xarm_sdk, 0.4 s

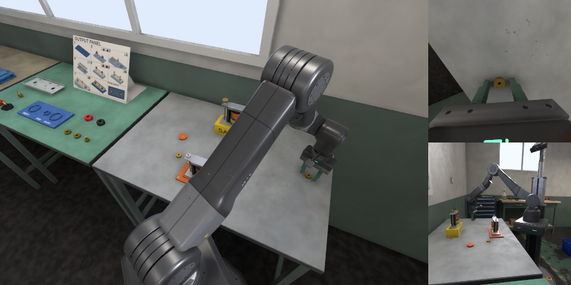R 152 -594 815, 0 0 -100, 95 32 0, 45. Base. Head -27 47. Camera -99 -40 1508, 61 -31 -73, -45 -89 0
arm.set_servo_cartesian([151.9, -594.0, 815.3, 179.8, -0.2, 108.8])
arm.set_gripper_position(348)
base.move(0.0, 0.0, 0.0)
head.move(-26.9, 46.7)

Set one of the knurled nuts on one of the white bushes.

arm.set_servo_cartesian([152.1, -593.4, 812.9, 180.1, 0.0, 108.8])
arm.set_gripper_position(39)
base.move(0.2, 0.0, 0.0)
head.move(-26.8, 46.7)
